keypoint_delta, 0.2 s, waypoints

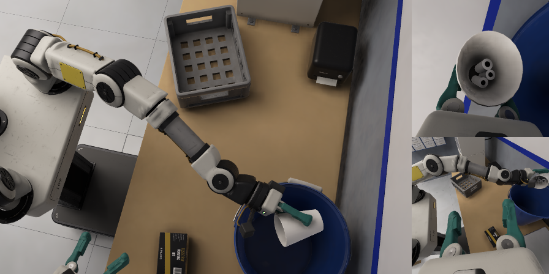R -217 750 33, 46 41 78, 88 -16 -44, 72. L 168 902 101, 86 12 -49, -14 99 1, 51. Camera 1273, -4 95 31, 100 4 0

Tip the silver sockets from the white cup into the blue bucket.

R500500501500500500500500500 L502524501522443506479453490
